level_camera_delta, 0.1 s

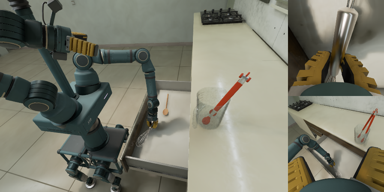R -184 140 464, 76 44 48, 52 4 -85, 87. L -43 889 747, -14 96 -23, 86 0 -50, 19. Camera 941, -7 62 78, 99 12 0

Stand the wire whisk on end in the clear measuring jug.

R500500500 L504451498500500500487
